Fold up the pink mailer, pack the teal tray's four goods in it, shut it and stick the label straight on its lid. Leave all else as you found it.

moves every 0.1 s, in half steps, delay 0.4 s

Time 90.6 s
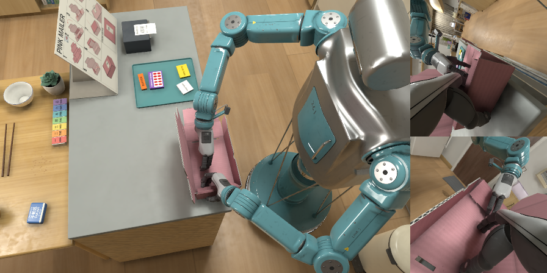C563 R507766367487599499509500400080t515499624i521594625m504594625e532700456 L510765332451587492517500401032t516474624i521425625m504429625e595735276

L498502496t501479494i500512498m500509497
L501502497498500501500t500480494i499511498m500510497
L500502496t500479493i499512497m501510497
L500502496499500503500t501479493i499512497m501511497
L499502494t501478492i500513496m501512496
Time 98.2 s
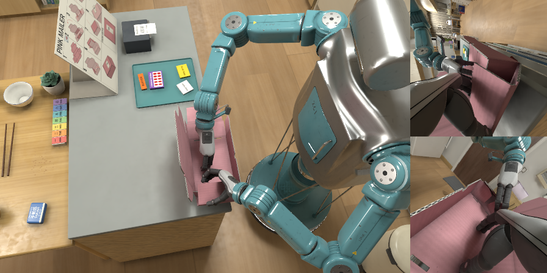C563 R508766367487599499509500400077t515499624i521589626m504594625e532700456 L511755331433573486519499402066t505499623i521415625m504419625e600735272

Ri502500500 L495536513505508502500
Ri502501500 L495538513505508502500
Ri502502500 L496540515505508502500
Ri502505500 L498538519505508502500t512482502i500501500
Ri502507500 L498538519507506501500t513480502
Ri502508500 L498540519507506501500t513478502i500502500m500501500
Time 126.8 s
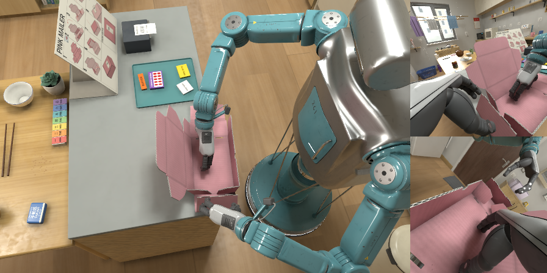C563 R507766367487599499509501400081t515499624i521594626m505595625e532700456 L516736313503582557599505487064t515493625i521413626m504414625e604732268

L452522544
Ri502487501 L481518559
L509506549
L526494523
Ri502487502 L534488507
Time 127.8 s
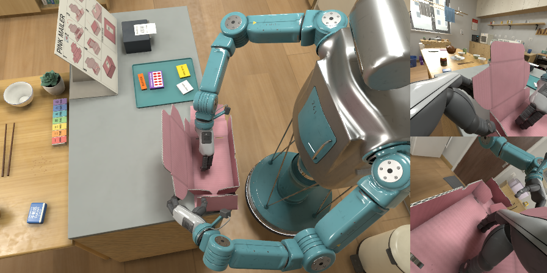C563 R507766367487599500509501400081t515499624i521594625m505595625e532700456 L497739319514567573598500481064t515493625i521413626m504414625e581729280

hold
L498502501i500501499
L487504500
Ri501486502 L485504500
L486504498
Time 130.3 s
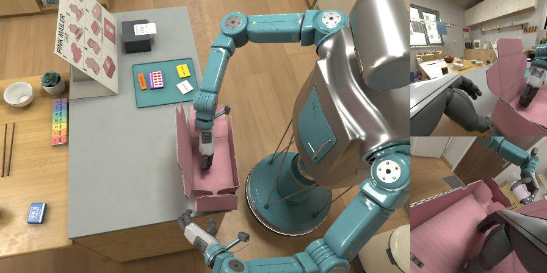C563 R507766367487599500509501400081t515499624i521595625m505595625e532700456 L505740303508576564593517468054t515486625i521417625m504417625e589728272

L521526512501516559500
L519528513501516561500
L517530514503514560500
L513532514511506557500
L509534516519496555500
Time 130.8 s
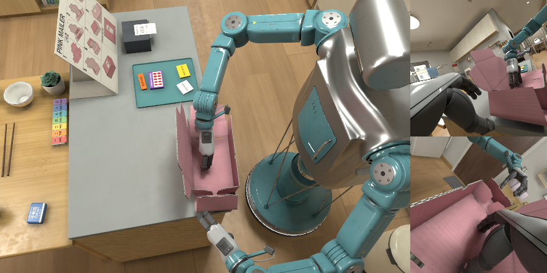C563 R507766367488599499509501400081t515499624i521594625m505595625e532700456 L514746302478578559566556450059t515490625i521416625m504416625e604738274

Ri501487502 L506538517526490552500
L501538522531486548500
L495534533528486538500
L492528541525490526500e489510543
L492516536515496513500e498504519
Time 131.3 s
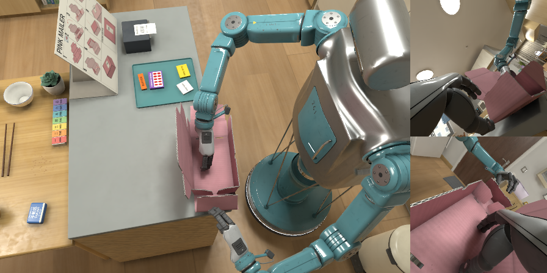C563 R507766367487599499509501400081t515499624i521594625m505595625e532700456 L517752306444550566525586456059t515490625i521416625m504416625e610748288

Ri502487501 L493504527e505504506
L494496525496500500500e512502501
L493494523488500499500e515502493
L492488521480500500500e517498484
L492484521475500498500e519498478
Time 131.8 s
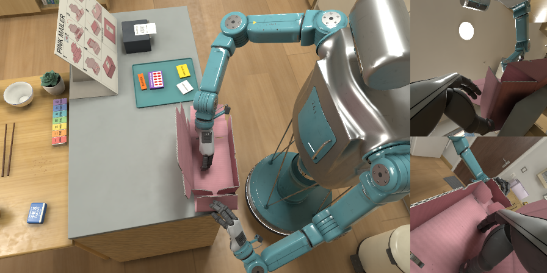C563 R507766367488599499509501400081t515499624i521594626m505595625e532700456 L516757315429519568504597477059t515490625i521416625m504416625e608752302

Ri502487500 L492484521472500497500
L492484521471502498500
L492484521470502501500
L490484522470500501500
L492486526470498501500
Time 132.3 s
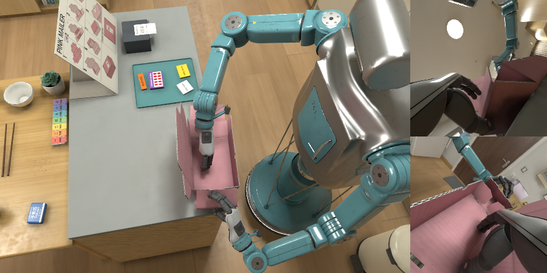C563 R507766367487599499509501400081t515499624i521594626m505595625e532700456 L514755321429530564504592462060t515491625i521416625m504416625e612752300

L490490527469498499500
Ri502487502 L491494528468500497500t499499499
L491494528466500498500
L491496528466500498500
L493496527469500499500t500497500
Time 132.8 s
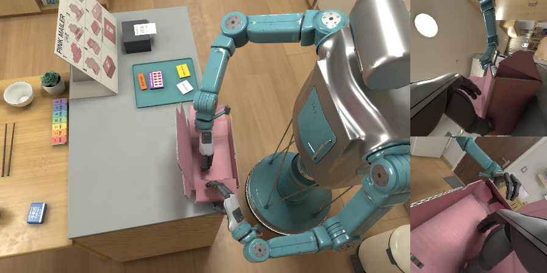C563 R507766367488599500509501400081t515499624i521594625m505595625e532700456 L513751327429547553505578437061t515492625i521416625m504416625e614751295

L495498518480500500500
hold
Lt500496500
hold
L498502501497500499500t500497500i500503500m500503500
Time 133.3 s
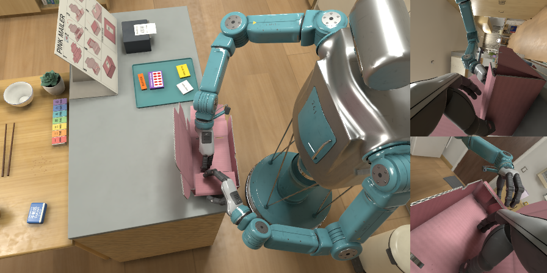C563 R507766367487599500509501400081t515499624i521594625m505595625e532700456 L511750333430562536506556417062t515493624i521416625m504416625e612748289

L495508502484500499500t500498500i500505500m500505500
L492514506470500496500i500505500
L493516508465500496500i500505500m500505500
L492518506463500497500m500505500
L493518503465500496500
L493520499470500496500
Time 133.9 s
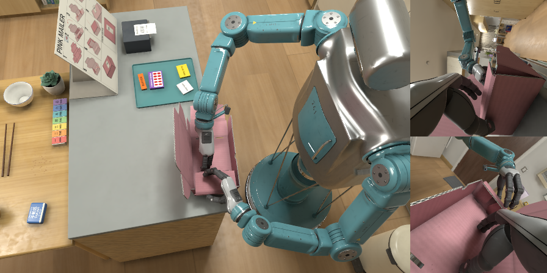C563 R507766367487599500509501400081t515499624i521594625m505595625e532700456 L511751334430564532506550414058t515492624i521418625m504418625e611747288

L494516501472500497500i500505500
L496518500472500497500
L496516500472500497500t500491500m500502500
L496514500475500498500
L496516500483500501500
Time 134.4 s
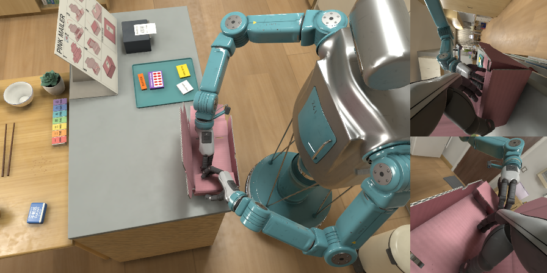C563 R507766367487599500509501400081t515499624i521594625m505595625e532700456 L510754335432572512507523403053t515490624i521419625m504425625e605745284

L496520500493500503500
L497520499498500505500t500496500i500506500m500503500
L498518501498500505500t500496500m500504500
L498518501498498505500t500496500i500505500
L499516503501500506500t500502500i501500500m500496500
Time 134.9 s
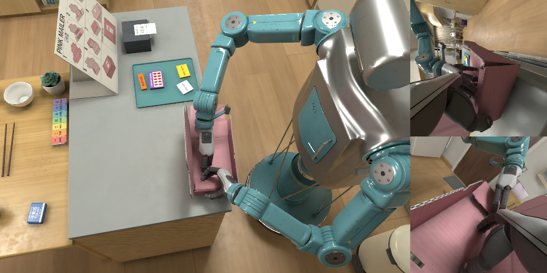C563 R507766367487599500509501400081t515499624i521594625m505595625e532700456 L509757334432573496507501400043t515482624i520421625m504427625e602743284

L499518503501500506500
L498520501500500504500i501498500
L500522500498500505500
L500522500499500507500
Ri501487501 L498522501499500507500
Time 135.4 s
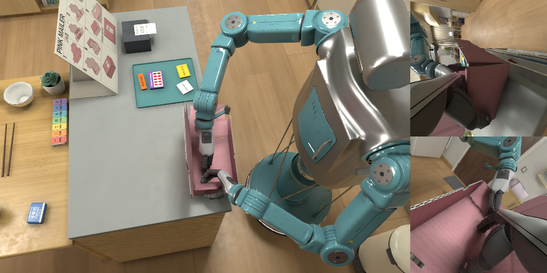C563 R507766367487599499509501400081t515499624i521594625m505595625e532700456 L509762335428570495507500400035t516478624i521426625m505429625e605745285

L498522501500500504500t500500501
L499522498499500503500i500501500
hold
hold
L498518496m500505500
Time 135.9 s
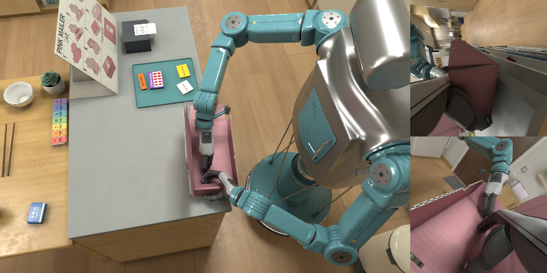C563 R507766367487599500509501400081t515499624i521594625m505595625e532700456 L509765335425566495507500400042t515482624i521424625m504425625e608746286

L499518494
L499516494
L498514492499500503500m500505500
Ri502486502 L498514492i500501500
L499512489t500492498i500504499m500501499
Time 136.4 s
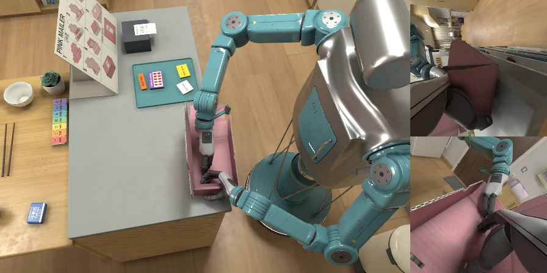C563 R508766367487599499509501400081t515499624i521594625m505595625e532700456 L509766335425566495507501400041t515482625i521424625m504427625e608746285

Ri503486502 L499510487t502478495i500514498m500504498
L499508487499502503500t503466489i500521495m500510496
L499508487t503470488i500522493m500511496
Ri502485501 L498506490t502471488i499521493m500511497
Li499521493m500511497
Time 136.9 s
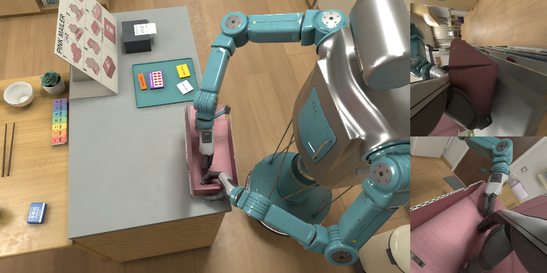C563 R508766367487599499509501400081t515499624i521595626m505595625e532700456 L509766334426567494508500400035t515478624i521425625m504431625e608746285

Lt502471488i499522493m500512497
Lm500512496
hold
Ri502485500
hold
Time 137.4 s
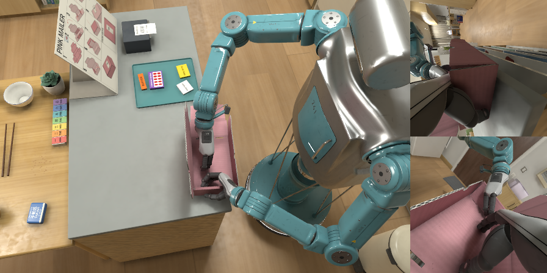C563 R507766367487599499509500400081t515499624i521595626m505595625e532700456 L510765334426567493509499400019t516469623i521433624m504436624e608746285

L497506488503504501500
L495504489500504487500
L493500490498504472500t502469487i500523492m501514495e455486498
L490496493499504463500
Ri501485502 L492494497500502462500t502476490i499517494
Ri501487502 L494492501507500477500t502477490m501510496
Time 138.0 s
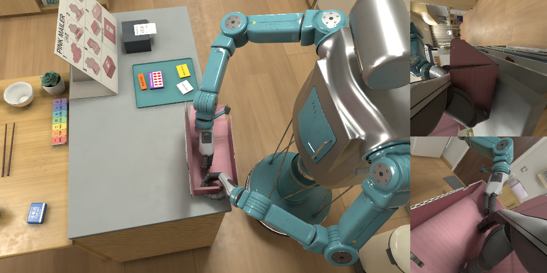C563 R507766367487599499509501400081t515499624i521595625m505595625e532700456 L510765333426567493509499400018t516469623i520434624m504437624e608746285

L495492498516500493500t502476489i499516493m501511496
L497494497522500499500t502474488i500516493m500512496
L497494497522500501500t502473487m500513495
L497492497522500501500
Ri501488501 L496492495522500501500
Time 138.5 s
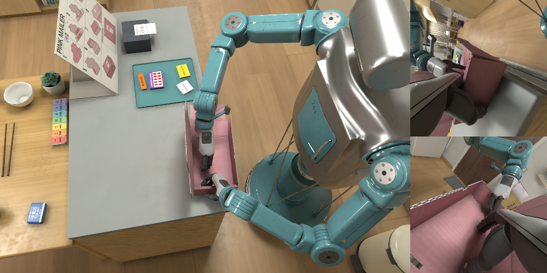C563 R507766367488599500509501400080t515499624i521593625m505595625e532700456 L509766332447585494507497400003t516461622i520442623m504442623e596741285

L496492495522500501500t502472487i498516493m501514493
L497492497521498502500
L497492497521498502500
L497492497521500502500m499516492
Ri501489502 L497492497521500502500
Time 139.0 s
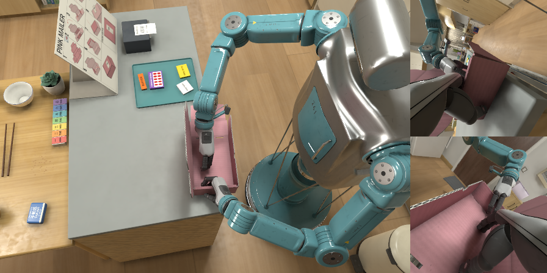C563 R507766367488599500509501400080t515499624i521593625m505595625e532700456 L509765332448585511506517402003t516461622i522443623m504442625e599742284

L497492497519498502500
L497490497
L497490497505500502500t504472486i498515493m500517490
Ri502489501
hold
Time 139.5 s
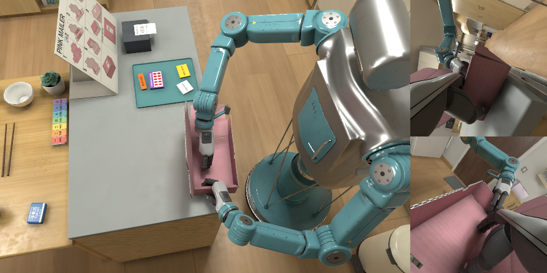C563 R507766367488599500509501400080t515499624i521593625m505595625e532700456 L509765332447581525506533406004t515461623i522444624m505441626e602744285

hold
Ri502489500
L494490496502500504500t506474488i502512495m504516490
L495492498489498509500t505480492i502507497m504514491
L496494502474498514500t505485494i501504498m504513492
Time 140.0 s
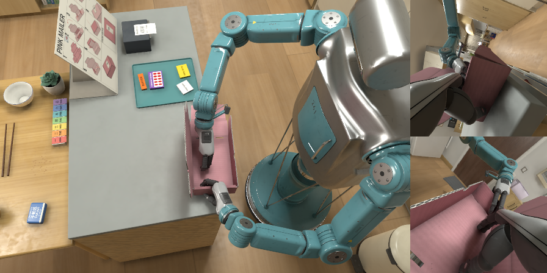C563 R507766367488599499509501400081t515499624i521594626m505595625e532700456 L510765332447580529507537408004t513463623i518444623m501442626e602744286

L497498503468498517500t503488496i500502499m503512493
L497502503465498516500t501491497i500502499m501510494
L500504504464498517500t499493498i500501500m500509495e506506504
Ri503490502 L500508504466496518500m500508496
L501514502478496523500t499494498i500501500
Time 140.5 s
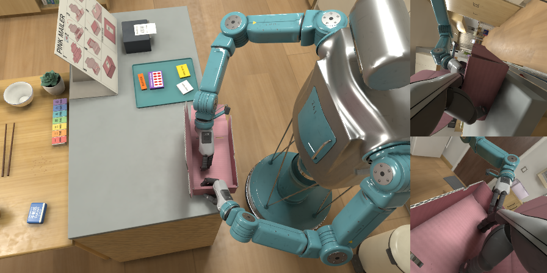C563 R507766367487599500509501400081t515499624i521594625m505595625e532700456 L509765332442580518505525403005t515462623i521443623m504442625e603744285

L503518501491500528500m500507497
L502522499497502521500
L504528498t499491497i500502499m499503499
L503532497m500502500
Ri503488501 L503536497t499492498
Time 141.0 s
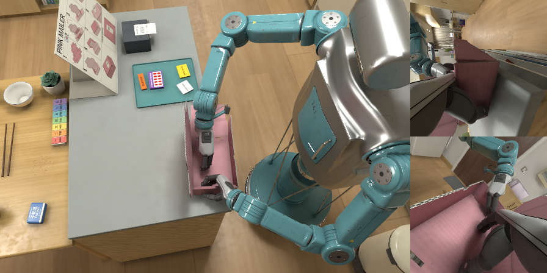C563 R507766367487599500509501400081t515499624i521594625m505595625e532700456 L509765332430571496506501400005t516463623i521442624m505443624e605745286

hold
Li500501500
L503534497500504509500
hold
hold
